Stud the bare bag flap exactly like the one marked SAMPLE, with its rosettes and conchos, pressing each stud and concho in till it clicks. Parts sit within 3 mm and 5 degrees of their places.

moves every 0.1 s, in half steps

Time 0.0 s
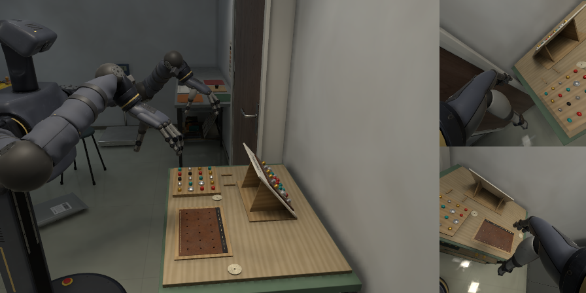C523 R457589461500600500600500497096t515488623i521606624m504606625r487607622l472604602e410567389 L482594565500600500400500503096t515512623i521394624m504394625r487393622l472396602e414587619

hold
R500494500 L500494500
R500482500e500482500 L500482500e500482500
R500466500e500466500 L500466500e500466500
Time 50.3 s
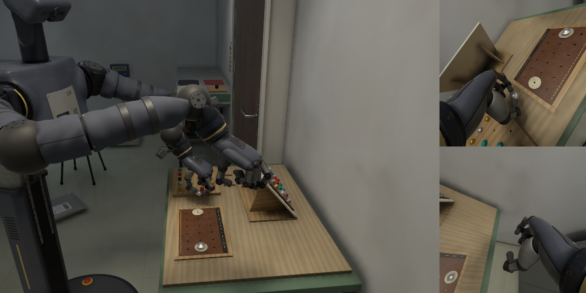C523 R512593412499600500598500479028t516517607i516577608m506543574r490540566l479539559e415556385 L483643489500600500406500535009t518470607i519437608m507455563r490457556l478458551e453592579

L499502434e517504436
L500504453
L499506468
L500508483
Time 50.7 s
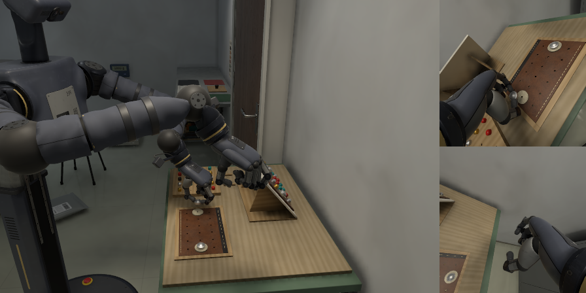C523 R512593412499600500598501479028t516517607i516577608m506543574r490540566l479539559e415556385 L483644478500600500406500535009t518470607i519437608m507455563r490457556l478458551e455593568

L499508492
L499508496
L500510500
L500508500
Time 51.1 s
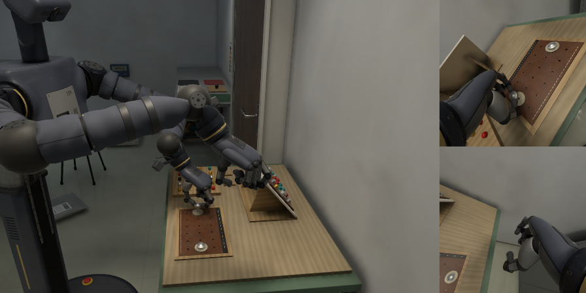C523 R512593412499600500598500479028t516517607i516577608m506543574r490540566l479539559e415556385 L483646477500600500406500535009t518470607i519437608m507455563r490457556l478458551e455594567

L500504500
hold
hold
hold
L499508503
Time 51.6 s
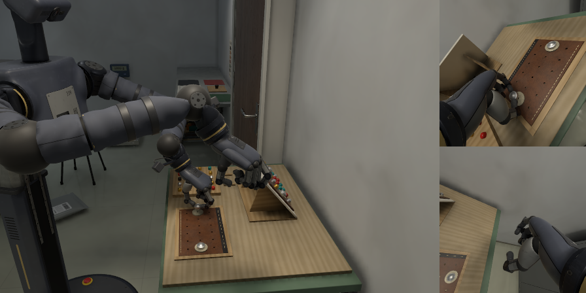C523 R512593412499600500598500479028t516517607i516577608m506543574r490540566l479539559e415556385 L483647477500600500406500535009t518470607i519437608m507455563r490457556l478458551e455594567

L497514503
L499516503
L501512502
L500510500
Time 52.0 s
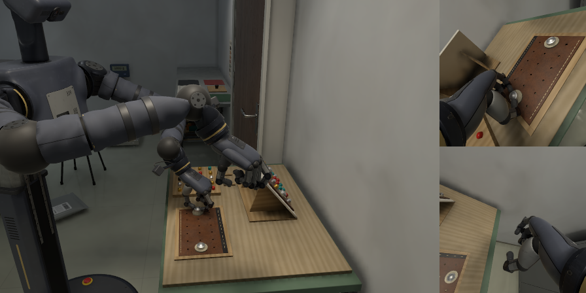C523 R512593412499600500598501479028t516517607i516577608m506543574r490540566l479539559e415556385 L483650477500600500406500535009t518470607i519437608m507455563r490457556l478458551e454596567

L500510500
hold
L500504500
hold
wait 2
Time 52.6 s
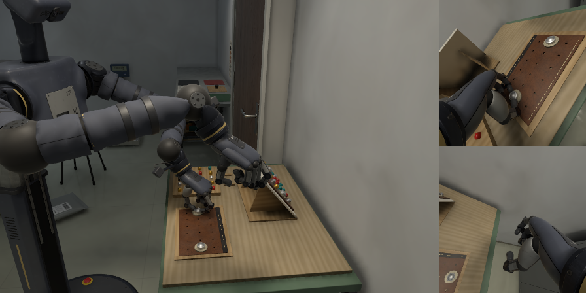C523 R512593412500600500598500479028t516517607i516577608m506543574r490540566l479539559e415556385 L483651477500600500406500535009t518470606i519437608m507455563r490457556l478458551e454597567

L500514500t500490495i501513494
L500524500t500489495
L499526503i502514494
L501526502i503514493
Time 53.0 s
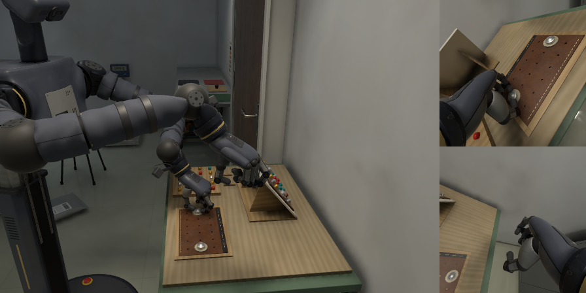C523 R511592413500600500598500480028t516517607i516577608m506543574r490540566l479539559e415556385 L483652477501600499406501535009t518470606i518437608m507455563r490457556l478458551e453597567

Lr500499500
hold
hold
L501514502t500492497i501511495
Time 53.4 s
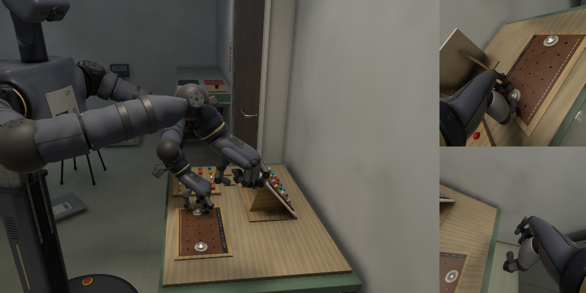C523 R511592413500600500598500480028t516517607i516577608m506543574r490540566l479539559e415556385 L483652477501600499406501535009t518470605i519437608m507455563r490457556l478458551e453597567

L501504502t500497499i500504499
L501502502t500501500i500499500
L503498501t500503500i500498500e504490499
L503490501t500504501i500496500
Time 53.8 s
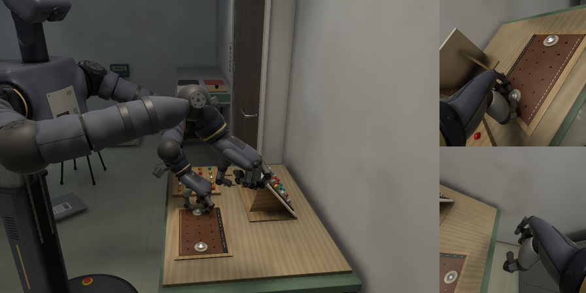C523 R512593412500600500598500479028t516517607i516577608m506543574r490540566l479539559e415556385 L483651477500600500406500535012t518472606i518435608m507455563r490457556l478458551e454596567

L500482500t500505500i500496500
L495476504t500503500i500496500m500501503r500502502l500501502
L493472511t499497500i499502500m500502511r500503510l501503508
L489476521i499504499
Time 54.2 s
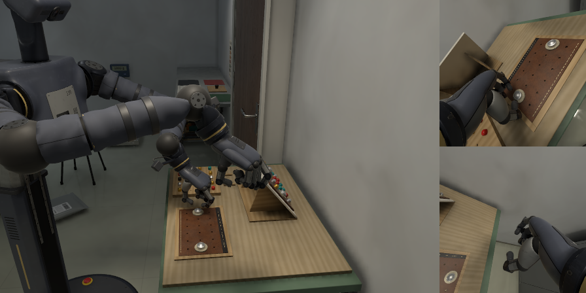C523 R512593412499600500598501480028t516517607i516577608m506543574r490540566l479539559e415556385 L482646479500600500406500535013t517473606i518433608m507457570r490460562l478460556e455594568

L481482535t500498501i500503500
L471490549t500498499i500503499
L463496563t501494498i501506498m500500498r500499498l500500498
L457500573t500500499i500501500m500499500r500500501l500500501e478492572
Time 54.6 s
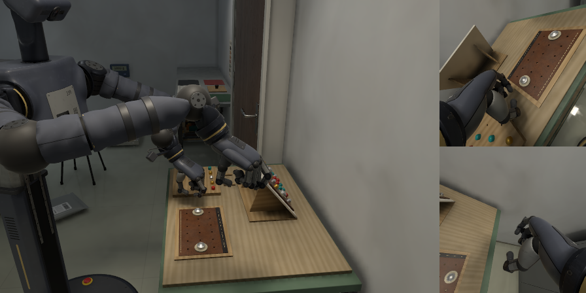C523 R512593412499600500598501480028t516517607i516577608m506543574r490540566l479539559e415556385 L476644490500600500406500535006t518469605i518439606m507457573r490459565l478461558e452593579

L452502579t500501501i499498501r500500501l500500501e473488576
L456502572i499496501
L463502561t500501501
L474504544
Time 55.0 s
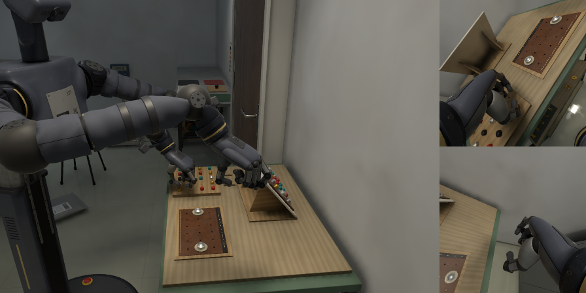C523 R512593412499600500598501480028t516517607i516577608m506543574r490540566l479539559e415556385 L467644505501600500406501535010t517471606i517435607m507456574r490460566l478461560e446591594

L483508530
L491508516
L496508508
L497508503
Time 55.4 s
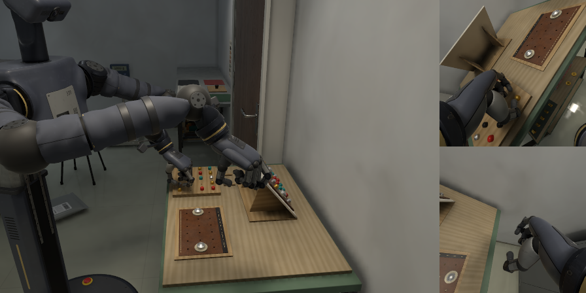C523 R512593412499600500598501479028t516517607i516577608m506543574r490540566l479539559e415556385 L465646508500600500406500535011t517471606i517435607m507456574r490460566l478461560e443591598

L498508501
L500508500
hold
hold
hold
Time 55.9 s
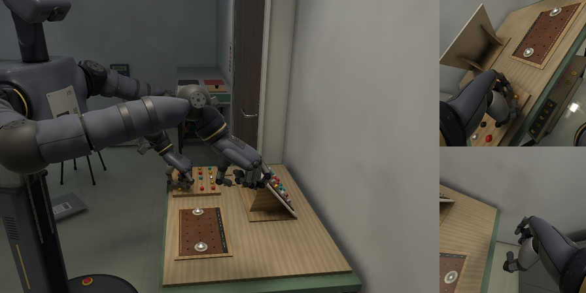C523 R512593412499600500598500479028t516517607i516577608m506543574r490540566l479539559e415556385 L465648509500600500406500535011t517471606i517435607m507456574r490460566l478461560e443592598

L500510500
L501518497t500496500i500504500
L500516500t500495500
L500510500i500505500
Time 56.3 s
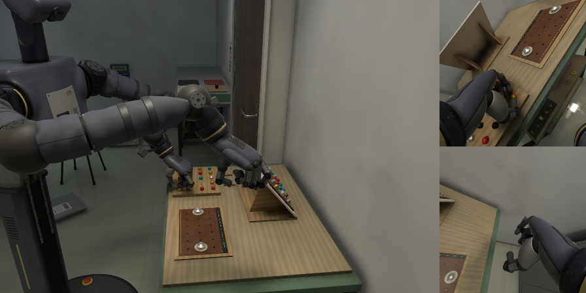C523 R512593412499600500598500479028t516517607i516577608m506543574r490540566l479539559e415556385 L465650508500600500406500535006t517468606i518437608m507456574r490460566l478461560e442593598

L500506500i500505500
Lt500503500i500505500
Lt500504500i500505500
Lt501499499i501502499r500500499l501500499
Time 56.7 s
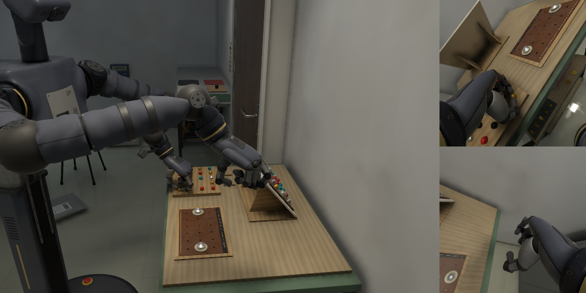C523 R512593412500600500598500479028t516517607i516577608m506543574r490540566l479539559e415556385 L465651508500600500406500535005t517469606i518442608m507456574r490460566l478461560e442594598

Lt501493497i501504497m500500497r500500497l501500497
L498500501t501489496i501505496
Lt501492496i501506496m500500497r500500497l501500497
Lt501491497i502509496m500500497r500500497l501500498
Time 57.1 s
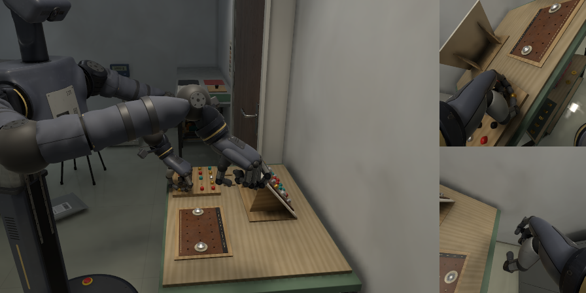C523 R512593412499600500598500479028t516517607i516577608m506543574r490540566l479539559e415556385 L465651508500600500406500535002t518466605i518442607m507456571r490460563l479461557e442594598

L500494500m500500497l500500498
L500486500m500500497r500500497l500500498
L502476495t501491496i501509495m500500497l500500498
L506472487500502500500m500500497r500499497l500499498
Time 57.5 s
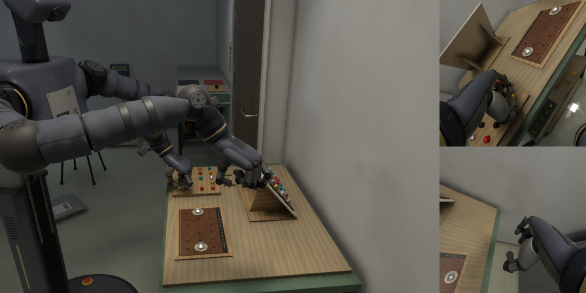C523 R512593412499600500598500479028t516517607i516577608m506543574r490540566l479539559e415556385 L465648508500600500406500535002t518466606i520442608m507456567r490460560l479460554e443593598

L513476472500506500500e521488477
L521484458500506500500m500500497r500499498l500499498e529490464
L527492439500508500500
L533496422500508500500
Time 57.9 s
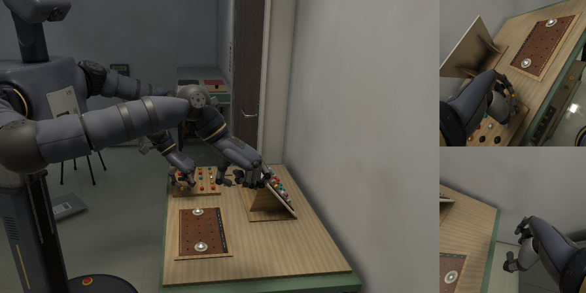C523 R512593412499600500598500479028t516517607i516577608m506543574r490540566l479539559e415556385 L469644499500600500408500540002t518466606i519442608m507456563r490459557l478459552e448591590

L541498408500508500500m500499499r500499499l500499499
L544502401500510500500
L546502398500510500500e528500407
L547502397499508498500r499499499e524494404
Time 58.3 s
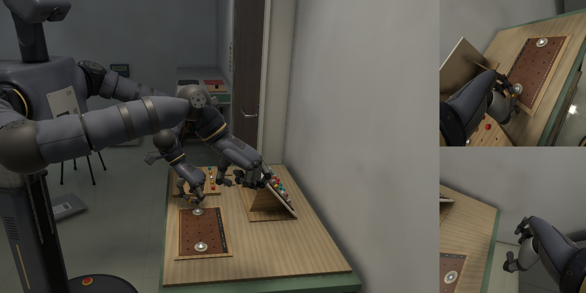C523 R512593412500600500598500479028t516517607i516577608m506543574r490540566l479539559e415556385 L479645478499600501411499546003t518466606i519442608m507455562r490458556l478458551e455593570

L546502398499508498500
L546502398498508501500
L546502398497508499500
L546502400499508498500
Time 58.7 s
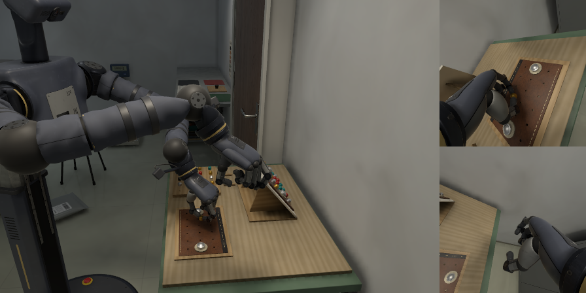C523 R512593412499600500598500479028t516517607i516577608m506543574r490540566l479539559e415556385 L489645455499600501414499551003t518466606i519442608m507455562r489457556l478458551e457592548

L542502410499508498500
L534502426499506498500e489484419
L525506446497504499500
L517506466
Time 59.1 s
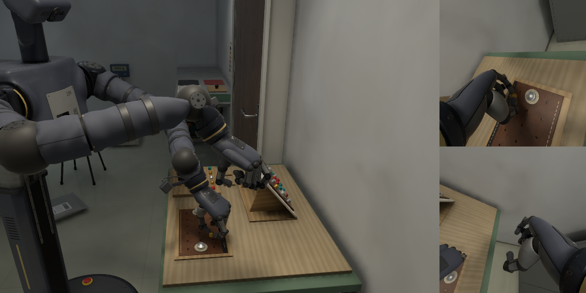C523 R512593412499600500598500479028t516517607i516577608m506543574r490540566l479539559e415556385 L496646438499600501417499555003t518466606i519442608m507455562r489457556l478458551e455589530

L510510481499502498500
L505510492
L501510497
L500508500
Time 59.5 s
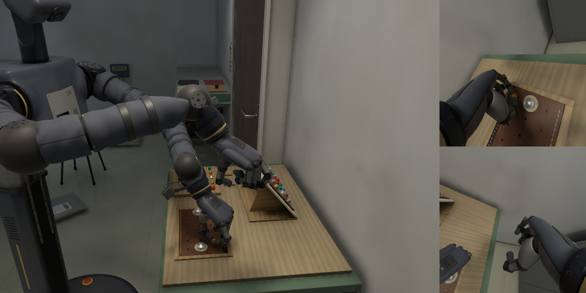C523 R512593412499600500598500479028t516517607i516577608m506543574r490540566l479539559e415556385 L497648436500600501417499556003t518466606i519442608m507455562r489457556l478458551e453589526

L500506500
L500504500
L500502500
hold
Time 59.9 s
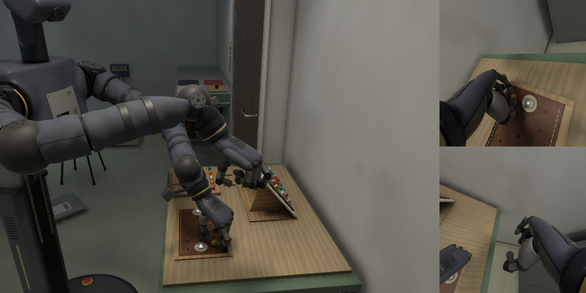C523 R512593412499600500598500479028t516517607i516577608m506543574r490540566l479539559e415556385 L497649436500600500417500556003t518466606i519442608m507455562r489457556l478458551e453590526

hold
L498506501
L498512501
L498514501
L500512500
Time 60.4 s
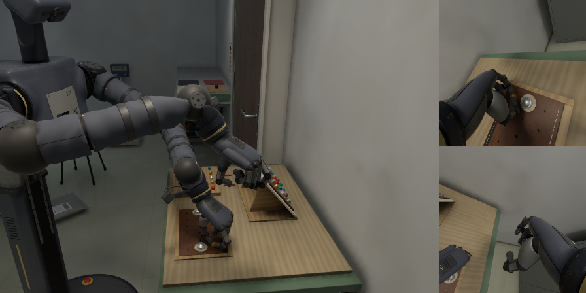C523 R512593412499600500598501479028t516517607i516577608m506543574r490540566l479539559e415556385 L497651436500600500417500556003t518466606i519442608m507455562r489457556l478458551e452591526

L500508500
hold
hold
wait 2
L500514500t502489495i502511493
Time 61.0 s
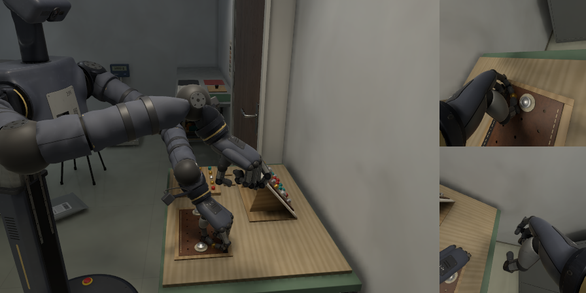C523 R512593412499600500598500479028t516517607i516577608m506543574r490540566l479539559e415556385 L497652436500600500417500556003t518466606i519442608m507455562r489457556l478458551e452591525

L498524501i502512492
L498524501
L498524501i496512493
L500520500
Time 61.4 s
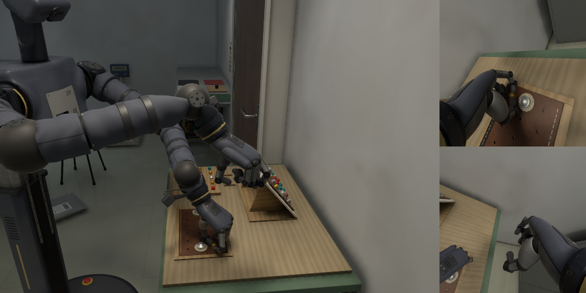C523 R512592413500600500598500480028t516517607i516577608m506543574r490540566l479539559e415556385 L497653435500600499417501556001t516465605i526444606m507455562r489457556l478458551e451592525

hold
Lt505489496
hold
L501516504t504492498i497509496
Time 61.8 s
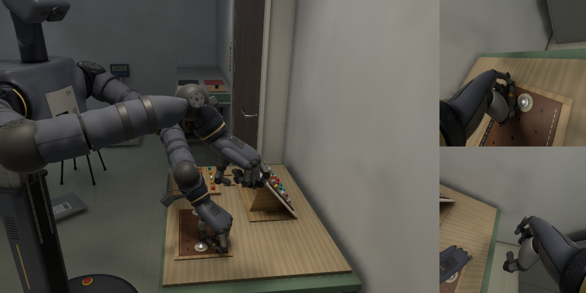C523 R512592412500600500598500479028t516517607i516577608m506543574r490540566l479539559e415556385 L497653435500600499418501557000t516465605i523444606m507455562r489457556l478458551e451592525

L501508504t501497499i498503499
L504498505t500501500i501500500
L504496505t499502500i503499500
L503492503t499503499i502498499
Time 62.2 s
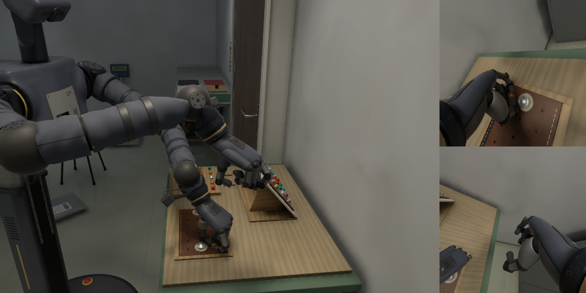C523 R512593412499600500598501479028t516517607i516577608m506543574r490540566l479539559e415556385 L497653435500600500417500556003t516466605i523442606m507455562r489457556l478458551e452592525

L503486501t499504500i501497499
L501478502t500504501i500496501m500501503r500501502l500501502
L495474504500498500500t501502501i498496502m500501506r500501504l500502504
L493474511i497496502l501503504e513484517
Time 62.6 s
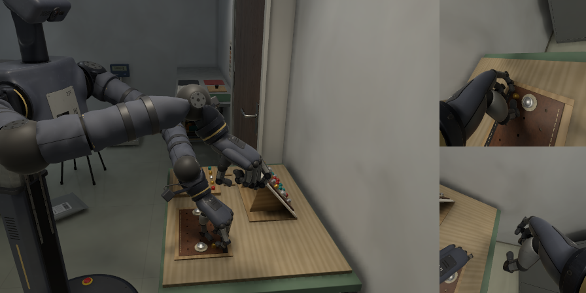C523 R512593412499600500598500480028t516517607i516577608m506543574r490540566l479539559e415556385 L497649436500600500417500556009t516471606i523438607m507456565r490458558l478459553e453591527

L490478525500496500500t501500500i496497501m500500506r500501506l501501504
L484482544500494500500t501500500i496498500m499500506l501500503
L474490563500494500500r500501505l501500503
L469494578500494500500m500500503r500500502
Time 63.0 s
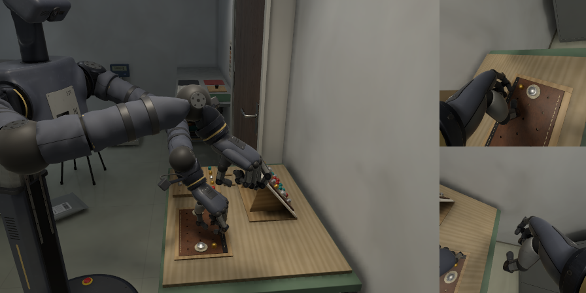C523 R512593412499600500598501480028t516517607i516577608m506543574r490540566l479539559e415556385 L493645445501600500415500552010t517471606i518435608m506456573r490460564l479461557e456590537

L464498588501492502500r500500502l500500502
L459500598501492502500e504506597
L458500601501492502500e499502601
L459500603501492502500e492502599
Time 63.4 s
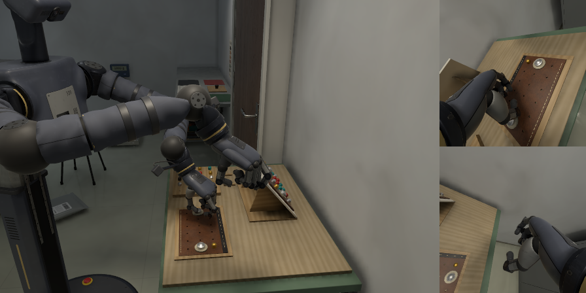C523 R512593412499600500598501480028t516517607i516577608m506543574r490540566l479539559e415556385 L485645465501600500412501547010t517471606i518435608m506456574r490460566l478461559e457592559

L459500603501492502500
L456502601501494502500
L458502601501494502500
L459500603503492501500e468490593
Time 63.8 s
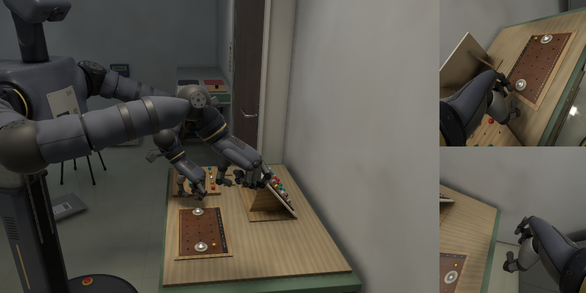C523 R512593412499600500598501480028t516517607i516577608m506543574r490540566l479539559e415556385 L476645488500600500409500542010t517471606i518435608m506456574r490460566l478461559e452593580

L459500603503492501500e464484592
L457502599501492502500e457484591
L462502588501494502500
L470500575500496500500
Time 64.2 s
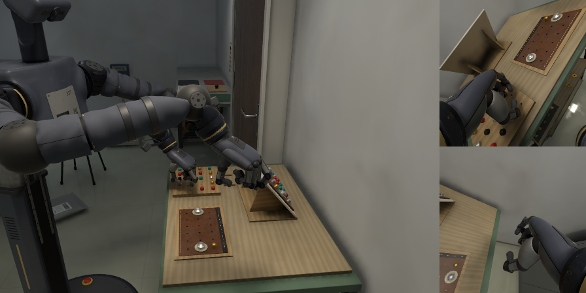C523 R512593412499600500598501480028t516517607i516577608m506543574r490540566l479539559e415556385 L469645507500600500407500537010t517471606i518435608m506456574r490460566l478461559e443589600

L480502554500496500500
L485506535
L492508518
L497508510
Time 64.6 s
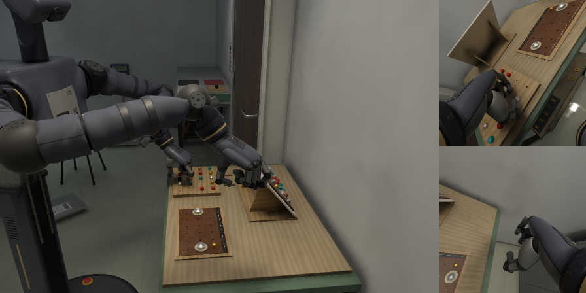C523 R512593412499600500598500479028t516517607i516577608m506543574r490540566l479539559e415556385 L464645518500600500406500535010t517471606i518435608m506456574r490460566l478461559e437587608

L499508503
L499510503
L500508500
L500504500
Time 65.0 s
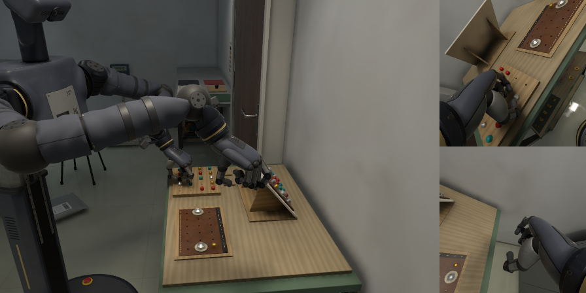C523 R512593412499600500598500479028t516517607i516577608m506543574r490540566l479539559e415556385 L464647518500600500406500535010t517471606i518435608m506456574r490460566l478461559e437588608

hold
hold
L500510500
L498518501t500496500i500504500
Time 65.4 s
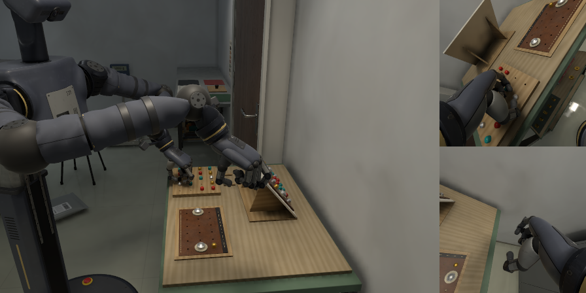C523 R512593412499600500598500479028t516517607i516577608m506543574r490540566l479539559e415556385 L464649518500600500406500535010t517471606i518435608m506456574r490460566l478461559e437588608

L497518499i500505500
L499510498t500496500i500505500
L500504500i501505500
Li500505500
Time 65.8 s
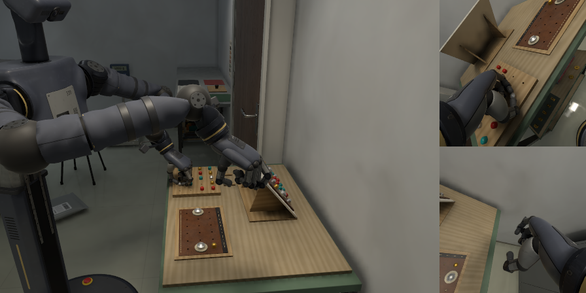C523 R512593412499600500598500479028t516517607i516577608m506543574r490540566l479539559e415556385 L464651518500600500406500535003t517467606i518441608m507456574r490460566l478461559e436590608

Lt500503500i500501500
Lt501499499i501503498m500500499r500500499
Lt501494497i501505496m500500497r500500497l501500497
Lt501491496i501507496
